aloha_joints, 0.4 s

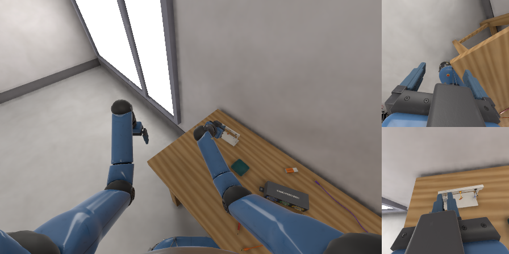R joints -19 26 65 -53 -67 73, 698 -171 101, 62 -56 -55, -67 -74 0, 13. L joints 7 27 88 0 -115 -7, 576 274 140, 0 0 -100, 0 -100 0, 94. Torso joints 705. Base. Camera 107 0 826, 63 0 -77, 0 -100 0
[0.118, 0.467, 1.544, 0.000, -2.010, -0.118, 1.00, -0.340, 0.446, 1.134, -0.928, -1.163, 1.273, 0.14, 0.705, 0.000, 0.000, 0.000]

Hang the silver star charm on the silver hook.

[0.118, 0.467, 1.543, 0.000, -2.010, -0.118, 1.00, -0.336, 0.454, 1.124, -0.928, -1.158, 1.273, 0.13, 0.705, 0.000, 0.000, 0.000]
